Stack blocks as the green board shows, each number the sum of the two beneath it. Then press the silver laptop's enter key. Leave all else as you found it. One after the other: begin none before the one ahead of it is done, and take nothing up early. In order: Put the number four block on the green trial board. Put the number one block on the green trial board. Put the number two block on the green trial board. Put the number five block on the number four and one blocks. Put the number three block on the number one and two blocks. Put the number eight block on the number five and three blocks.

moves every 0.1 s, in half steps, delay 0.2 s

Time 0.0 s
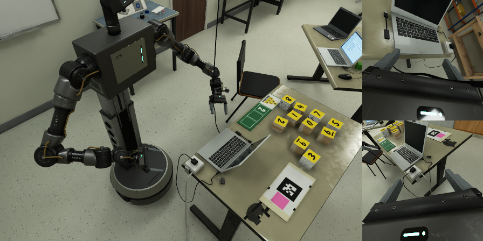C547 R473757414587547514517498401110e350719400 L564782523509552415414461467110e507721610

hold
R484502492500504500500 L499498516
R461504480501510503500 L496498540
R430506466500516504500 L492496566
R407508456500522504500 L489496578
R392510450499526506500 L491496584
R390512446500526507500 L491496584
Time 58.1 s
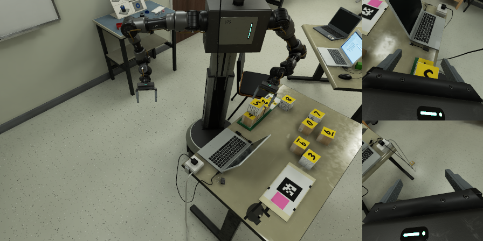C547 R441766536506564424400500492110e421662592 L631759527454565439420500560102e707722618

L569532416501458498500
L569532416500458500500
L569534416500458500500
L568532417500456500500
L569532416501456498500
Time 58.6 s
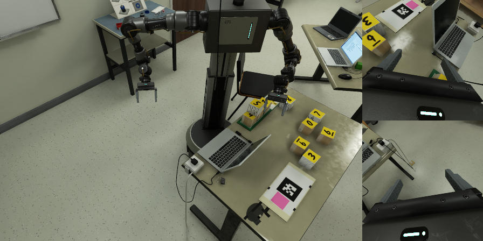C547 R441766536506564424400500492110e421662592 L648766506479565427404500528102e697730613

L568532417501456498500
L568532420501458498500
L569534418501458498500e457524426
L569532418501458498500e490504409
L568532420501456498500e503494401
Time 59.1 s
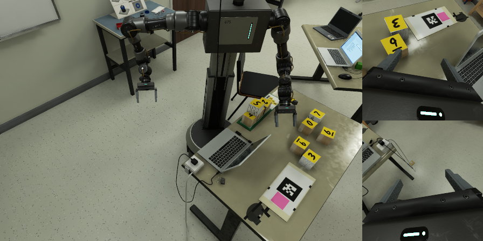C547 R441766536506564424400500492110e421662592 L665774485506566425400499492102e682740601

L573532420501456498500
L567534422500456500500e480492396
L564530424500458500500e479484393
L563528429501460498500
L554524439503466499500
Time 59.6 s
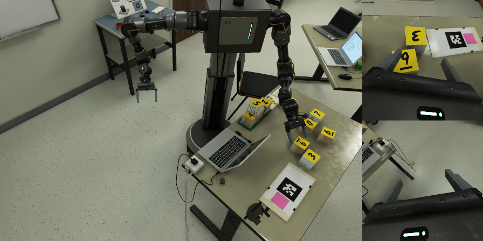C547 R441766536506564424400500492110e421662592 L682782465532567433410499457102e679740578

L536518457502476501500
L520510475500486500500
L508506491
hold
hold
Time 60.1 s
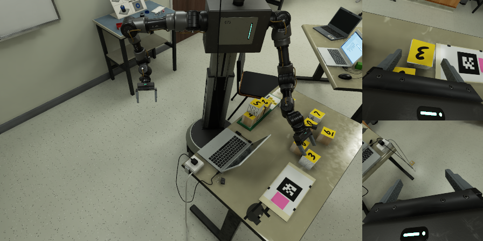C547 R441767536506564424400500492110e421662592 L693787452548567443424500435102e673736558

hold
L511516486
L523534474
L530546467
L529550469
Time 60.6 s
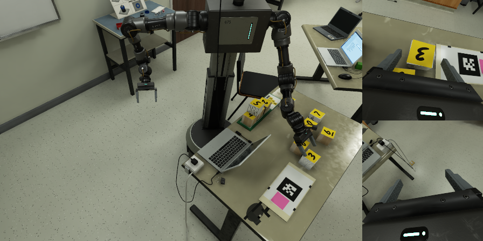C547 R441766536506564424400500492110e421662592 L694788451548567443424500435102e672735556

L520542475
L511530486
L505516496
hold
L500500500
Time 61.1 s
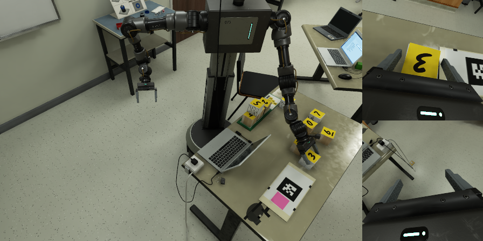C547 R441766536506564424400500492110e421662592 L700799444548567443424500435102e668730545

L500500500500500500470
hold
L500500500
hold
hold
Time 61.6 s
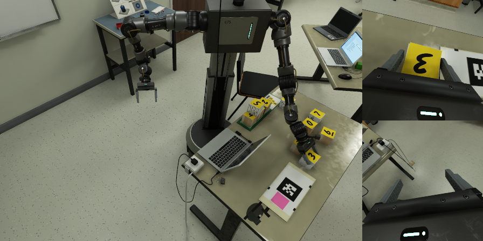C547 R441766536506564424400500492110e421662592 L700800444548567443424500435083e668730544

hold
L500496500
L500478500
L500458500
L502452501
L502458501
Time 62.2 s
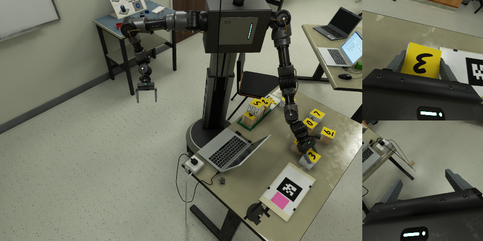C547 R441766536506564424400500492110e421662592 L700797444548567443424500435078e668730545

L500476500
L500490500
hold
hold
hold
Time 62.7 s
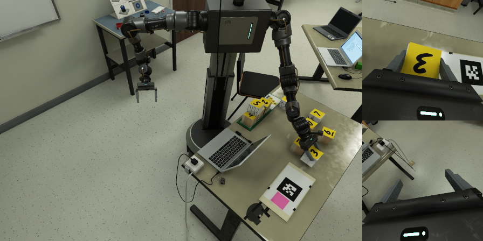C547 R441766536506564424400500492110e421662592 L700790444548567443424500435078e672731548

L500470500e503504507
L499440502
L497408508500502500500
L493400519500506500500
L481408542500518500500
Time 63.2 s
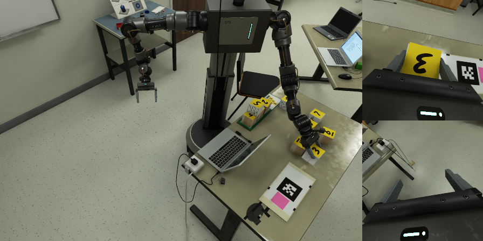C547 R441766536506564424400500492110e421662592 L700783444548567443424500435078e673732550

L468428570500528500500e542524592
L459454592500536500500e528534618
L455472604500538500500e511534629
L451484609500540500500
L450488610500542500500
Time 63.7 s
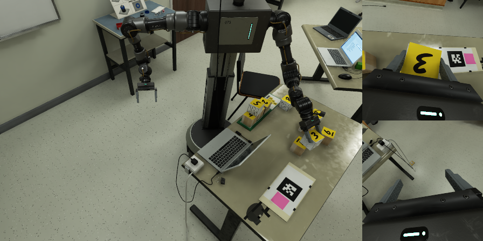C547 R441766536506564424400500492110e421662592 L693765459536567435412500452078e683736568

L451488609500542500500
L451490609500542500500
L449490612500542500500
L449490612502542501500
L449490612502542501500
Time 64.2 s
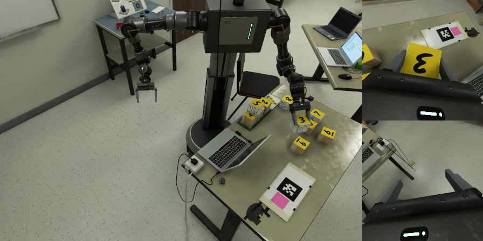C547 R441766536506564424400500492110e421662592 L681761486512566426401500485078e684740598

L448490614502542501500e556446596
L448490614502542501500e544444596
L448488614500542500500
L451488613500542500500
L454488613502544501500
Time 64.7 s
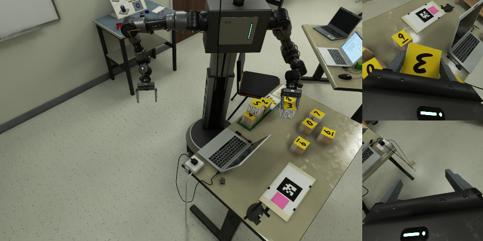C547 R441766536506564424400500492110e421662592 L669758513486567427402500519078e697728622

L465488605502542501500
L474490602500542500500
L473492604499540502500
L462500606500538500500
L442520593500532500500
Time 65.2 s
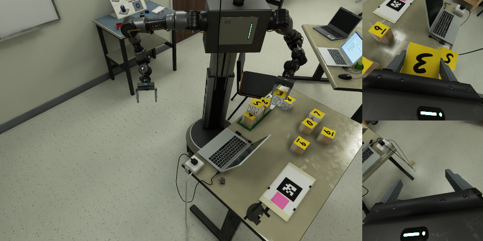C547 R441766536506564424400500492110e421662592 L660755540461567437415501553078e704711642

L430544572500526500500
L438572535502516501500
L456588503502508501500
L475582487
L487562487
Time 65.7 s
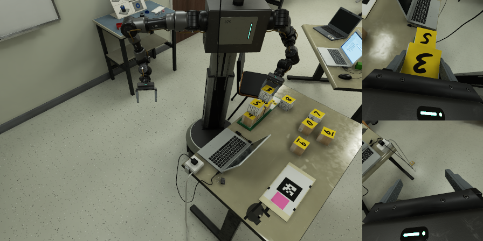C547 R441766537506564424400500492110e421662592 L646765557448567447429500570078e696708654

L494542494
L498528499
L499514502
L500504500
hold
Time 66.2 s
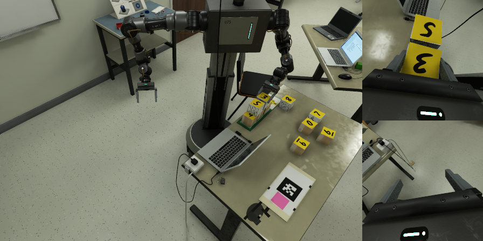C547 R441766536506564424400500492110e421662592 L643778555447567447429500571078e688717651

hold
L500502500500500500524
hold
hold
L501500498
hold
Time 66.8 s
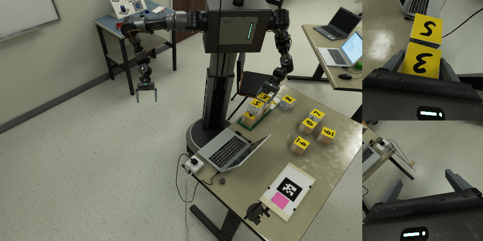C547 R441766536506564424400500492110e421662592 L643779555448567447429500571095e687717651

hold
L502484501
L502460501
L513432506
L530414512500502500500
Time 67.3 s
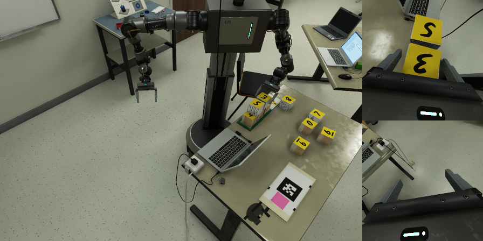C547 R441766536506564424400500492110e421662592 L643777555448567447429500571102e688717651

L556424523e565426517
L580456533e552418525
L598496540e533426530
L602526540500502500500e521444523
L601544542500502500500
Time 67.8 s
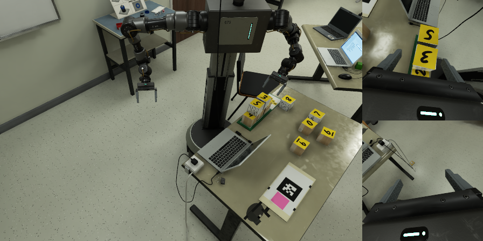C547 R441766536506564424400500492110e421663592 L656761560447567448430500571102e701702655

L600550541500502500500
L598552540500502500500
L598552540
L598552540
L596552538e545478465
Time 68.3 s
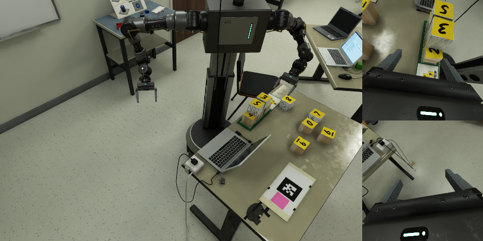C547 R441766536506564424400500492110e421662592 L680772570446567449431500573102e706692657

L594552537500502500500e567460445
L588548536e571458436
L575540530501502498500e551474444
L553528521e531488461
L530516512
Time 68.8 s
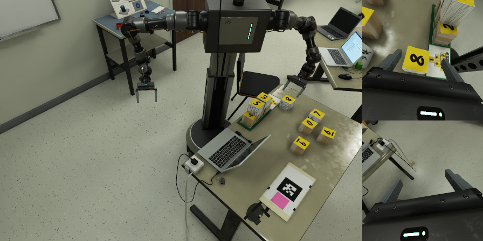C547 R441766536506564424400500492110e421662592 L704785579445566449432500573102e719685647

L513506506
hold
hold
hold
L493522493
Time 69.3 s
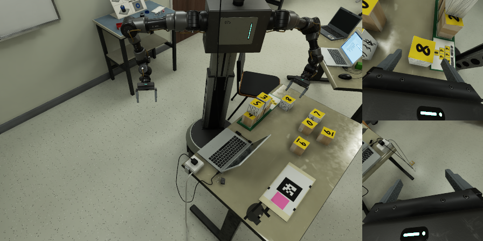C547 R441766536506564424400500492110e421662592 L709787582445567449432500573102e723684641

L484544488e498534477
L477560481e497546467
L478564479e494550464
L477568476e493552463
L479562480e493550463
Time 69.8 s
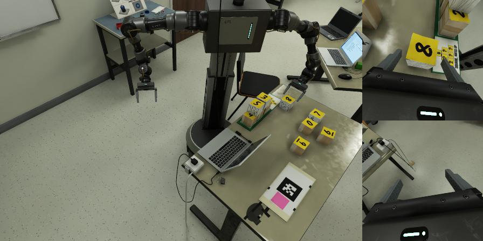C547 R441766536506564424400500492110e421662592 L706796579445566449432500574102e722690638

L482548484
L487532490
L492518495
L498508499
hold
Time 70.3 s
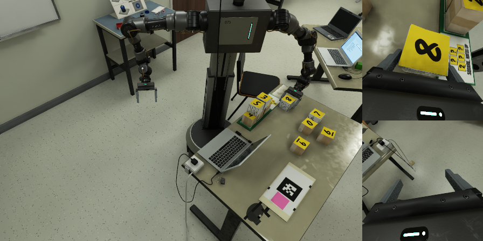C547 R441766536506564424400500492110e421662592 L702809575445567449432500573102e720701630

L500500500500500500470
hold
hold
hold
hold
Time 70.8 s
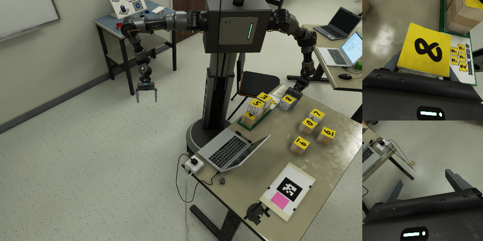C547 R441766536506564424400500492110e421662592 L702809575445567449432500573078e720702630

hold
L502496501
L502478501e514474504
L500458500e525454506
L500452500e528446504
L500460500e524456499
L500476500
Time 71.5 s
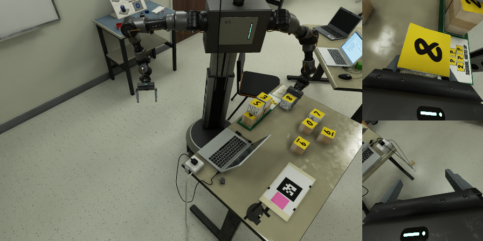C547 R441766536506564424400500492110e421662592 L702805575445567450432500573078e722697630

hold
hold
hold
L498470499e518468494
L494440499e535432486
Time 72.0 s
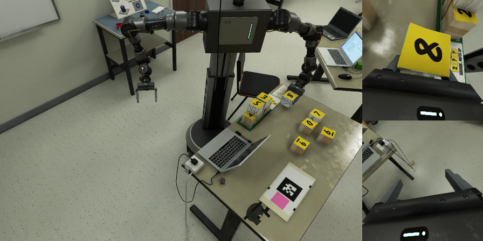C547 R441766536506564424400500492110e421662592 L702800575445567449432500573078e725691630

L484412495e548402468
L470404488e555392430
L447400479e556400384
L429406475e543422367
L416422469499498502500e522450396
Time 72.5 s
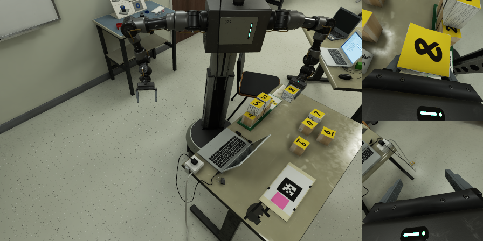C547 R441766537506564424400500492110e421662592 L698783573446567450432500573078e734674623

L406434465e510474435
L398446463497498501500e501492475
L397452465499498502500e498506496
L396456463499498502500e495522511
L393456460e494536522
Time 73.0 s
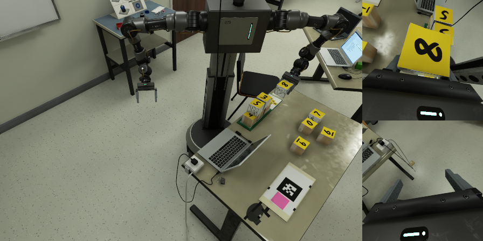C547 R441766536506564424400500492110e421662592 L675766565447567449431500572078e740662601

L394460458500498500500e489556533
L397466457e477580545
L401494458
L411524461499500502500
L437546473
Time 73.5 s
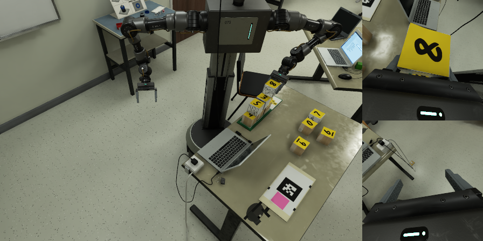C547 R441766536506564424400500492110e421662592 L649757555448567448430500571078e737674608

L464550482
L487544490
L496534495
L500518500
hold
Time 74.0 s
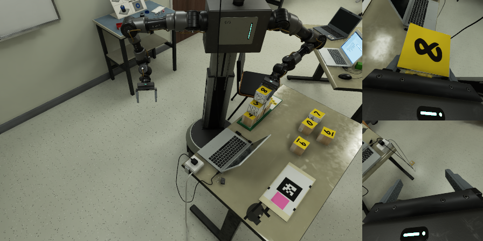C547 R441766536506564424400500492110e421662592 L637767549447567447430500571078e727697615

hold
hold
hold
L500500500500500500524
hold
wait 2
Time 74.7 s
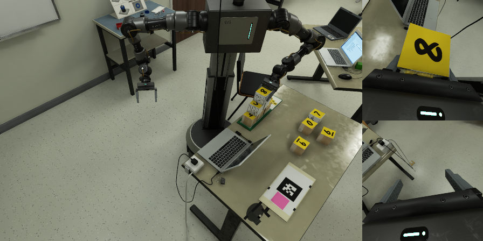C547 R441766536506564424400500492110e421662592 L637768549447567448430500571078e726699616

hold
hold
R511502493500498500460 L506492506
R532504475500496500460 L517474515
R557508458500492500460 L530458531
R579512441500490500460e507544519 L549448547
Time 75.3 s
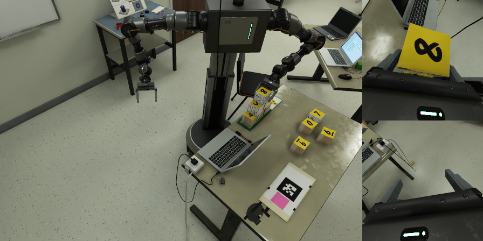C547 R442767536506564424400500492110e421663592 L638768549447567447430500571102e726698616

R595516434500488500460 L562446560
R598514429500486500460 L568446565
R597516431501486498460 L564450563
R598516429501486498460 L559454560
R600516430503486499472 L551462550
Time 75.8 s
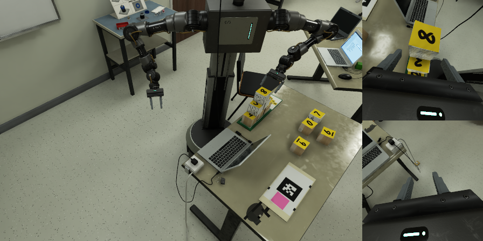C547 R461770522512564424401500483043e423675598 L650756561447567448430500571102e737674611

R598516429502486501500 L541472537e507458450
R598516429500486500500 L526482523e502476478
R599516432500486500500 Le502490497
R597516431500486500500
R597516431501486498500
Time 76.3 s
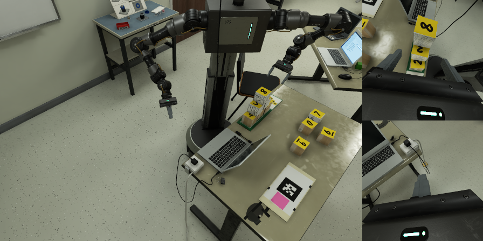C547 R485774504521564426404500472000e432698596 L661747572447567448430500571102e740657596

R598516429501486498500
R598516429500488500500
R597516431500488500500
R598516434502486501500 L502500501
R596516432500486500500
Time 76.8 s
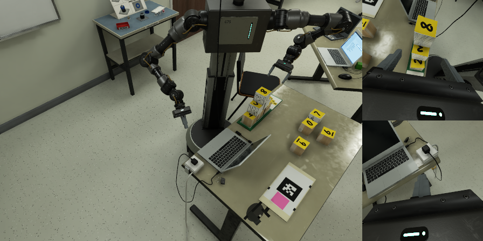C547 R510778486530564429408500461000e447717582 L661747573447567448430500571102e740657597

R594520431500488500500
R592530432501488498500
R584544432500490500500
R574560438500492500500
R557572446500494500500
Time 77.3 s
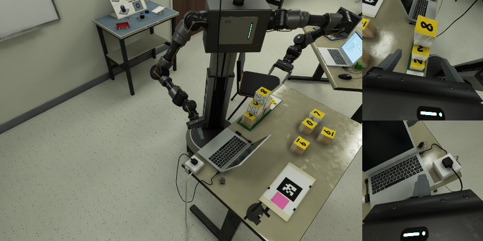C547 R534784469537564433413500451000e466728564 L662747573447567448430500571102e740657597

R542572458
R523558474
R511538486
hold
R498506499
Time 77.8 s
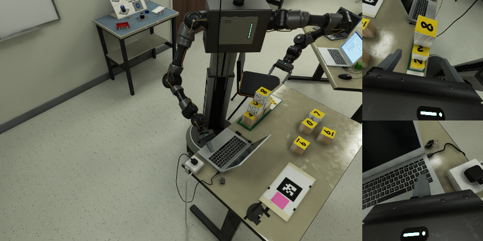C547 R548799457541564435415500447000e485733551 L662747573447567448430500571102e740657597

hold
hold
R508506486
R516514470
R521518459
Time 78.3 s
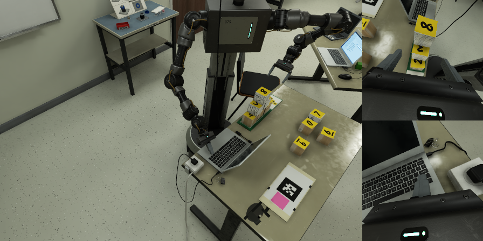C547 R548802456540564435415500447000e487733550 L662747573447567447430500571102e740657597

R518522459
R513522471
R509520482
R503514495
R501510498
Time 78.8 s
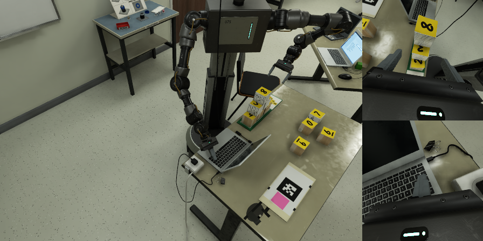C547 R552806447541564435415500447000e498731542 L662747573447567448430500571102e740657597

R500506500
R498506499
hold
R499500502
R498480503
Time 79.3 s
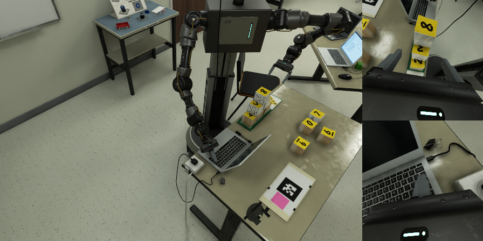C547 R553809446540564435415500447000e501731540 L662747573447567448430500571102e740657597

R495454508502500501540e454506521
R482428524500500500540e425508538
R474416542500498500540e411504548
R468414551500498500540
R470424548500500500540
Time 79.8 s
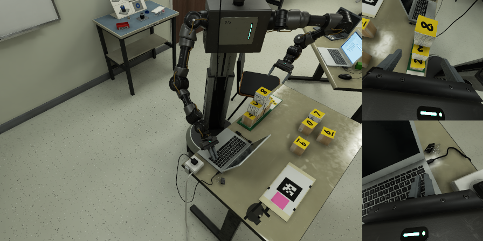C547 R552801449540565435415500448018e493732544 L662747573447567448430500571102e740657596

R478444536500500500540
R485462524500500500540
R495482511501498498535
hold
hold
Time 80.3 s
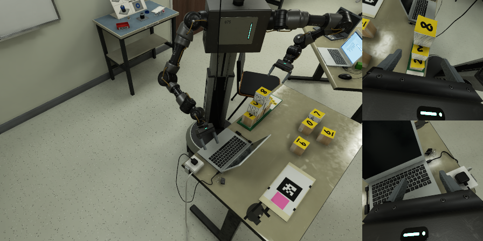C547 R545785459540565435415499447090e476730553 L661747573447567447430500571102e740657596

hold
hold
hold
hold
hold
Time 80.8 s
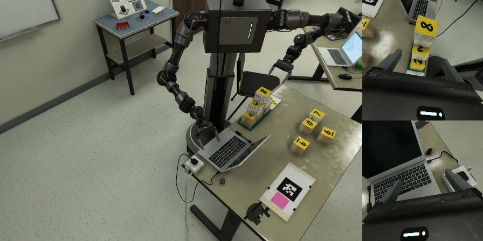C547 R545784459541565435415500447110e476730553 L662747573447567447430500571102e740657596

hold
hold
hold
hold
hold
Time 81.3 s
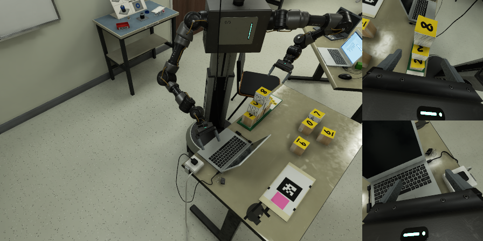C547 R545784459541565435415500447110e476730553 L662747573447567448430500571102e740657596

done
